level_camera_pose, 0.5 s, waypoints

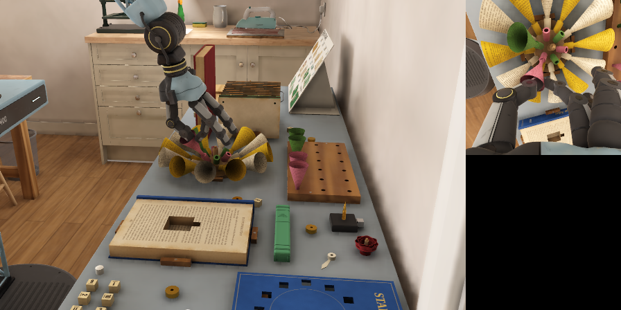R -103 435 1187, 20 97 11, 94 -16 -31, 0, tips 0 -12 175, 30 98 175, 0 9 178, -30 98 176. Base. Camera 1379, 0 38 92, 100 0 0
R474609547520597511594484469000t500500500i500500500m500500500r500500500 B500500500

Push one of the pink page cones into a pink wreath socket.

R476612548t500507497i500501500m500489496
